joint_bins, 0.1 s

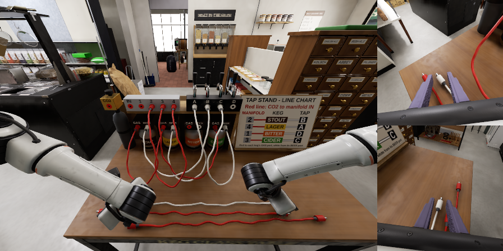R joints 103 35 -136 120 -111 96 -12, 382 -357 48, 12 -70 -71, -99 -17 0, 33. L joints 95 27 -127 127 -121 104 -15, 384 270 47, 36 61 -70, 86 -51 0, 40. Torso joints 348. Base. Head 0 35. Camera 158 0 534, 82 0 -57, 0 -100 0

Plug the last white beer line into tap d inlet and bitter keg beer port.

120 131 131 125 121 129 126 66 127 130 122 127 119 123 124 80 127 128 128 128 128 128
